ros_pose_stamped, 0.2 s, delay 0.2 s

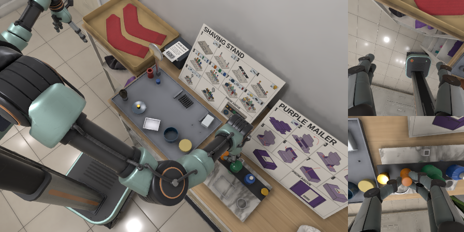R 326 -625 114, -4 -5 -100, -30 -95 6, 9, tips 0 -15 144, 12 13 146, -12 10 146. L 491 230 189, 0 0 -100, 0 -100 0, 126, tips 0 75 145, 12 -74 147, -12 -74 147. Base. Camera 6 -569 1032, 36 20 -91, 47 -88 0
right_pose: {position: {x: 0.3261, y: -0.6247, z: 0.1143}, orientation: {x: 0.988, y: -0.152, z: -0.015, w: 0.027}}
right_gripper: {position: 0.0095}
right_thumb: {thumb_x: 0.0000, thumb_y: -0.0148, thumb_z: 0.1445}
right_index: {index_x: 0.0115, index_y: 0.0133, index_z: 0.1463}
right_middle: {middle_x: -0.0115, middle_y: 0.0103, middle_z: 0.1461}
left_pose: {position: {x: 0.4909, y: 0.2303, z: 0.1888}, orientation: {x: -1.000, y: 0.000, z: 0.001, w: 0.000}}
left_gripper: {position: 0.1261}
left_thumb: {thumb_x: 0.0000, thumb_y: 0.0751, thumb_z: 0.1455}
left_index: {index_x: 0.0115, index_y: -0.0741, index_z: 0.1465}
left_middle: {middle_x: -0.0115, middle_y: -0.0741, middle_z: 0.1465}
base: {forward: 0.0000, left: 0.0000, turn_left: 0.000}

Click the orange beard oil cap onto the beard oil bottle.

right_pose: {position: {x: 0.3257, y: -0.6250, z: 0.1089}, orientation: {x: 0.988, y: -0.153, z: -0.014, w: 0.027}}
right_gripper: {position: 0.0003}
right_thumb: {thumb_x: 0.0000, thumb_y: 0.0095, thumb_z: 0.1318}
right_index: {index_x: 0.0115, index_y: -0.0076, index_z: 0.1363}
right_middle: {middle_x: -0.0115, middle_y: -0.0068, middle_z: 0.1381}
left_pose: {position: {x: 0.4910, y: 0.2303, z: 0.1890}, orientation: {x: -1.000, y: 0.000, z: 0.001, w: 0.000}}
